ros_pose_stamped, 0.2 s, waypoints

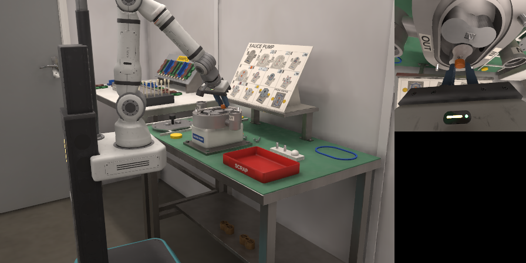R 454 -33 182, 51 28 -82, -47 88 0, 23. Base. Camera -307 -1525 529, 38 89 -27, 92 -40 -2
pose: {position: {x: 0.4541, y: -0.0325, z: 0.1815}, orientation: {x: -0.232, y: 0.924, z: 0.075, w: 0.295}}
gripper: {position: 0.0227}
base: {forward: 0.0000, left: 0.0000, turn_left: 0.000}

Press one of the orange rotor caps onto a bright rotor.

pose: {position: {x: 0.4537, y: -0.0326, z: 0.1728}, orientation: {x: -0.232, y: 0.924, z: 0.075, w: 0.294}}
gripper: {position: 0.0128}
base: {forward: 0.0002, left: 0.0000, turn_left: 0.000}
